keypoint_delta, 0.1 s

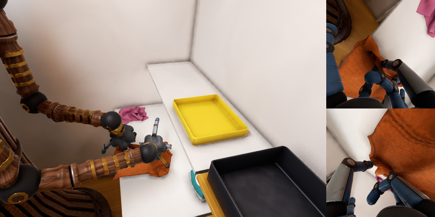R -19 769 704, 11 64 76, -99 4 11, 64, tips 0 -42 179, -26 0 113, 0 42 179, -139 0 161. L -169 770 693, 13 93 35, -27 -31 91, 0, tips 0 5 176, 139 0 161, 0 -14 180, 26 0 113. Camera 1615, 2 59 81, 100 -3 0

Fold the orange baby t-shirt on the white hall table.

R502500492505501499496501500t500499500i500500501m500500501r500500500 L500500500t500498499i500500499m500509495r499500500
